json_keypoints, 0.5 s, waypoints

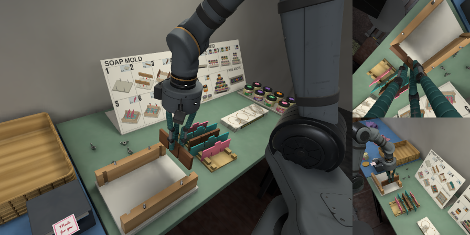R 440 -96 134, 1 0 -100, 16 99 0, 16. Base. Camera 163 255 539, 52 -64 -57, -74 -67 8
{"arm": {"points": [439.7, -96.1, 254.0, 437.6, -114.3, 134.0, 443.3, -78.3, 134.0]}, "base": [0.0, 0.0, 0.000]}

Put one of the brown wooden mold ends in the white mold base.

{"arm": {"points": [440.0, -96.9, 247.3, 438.7, -106.8, 127.3, 442.1, -86.9, 127.3]}}
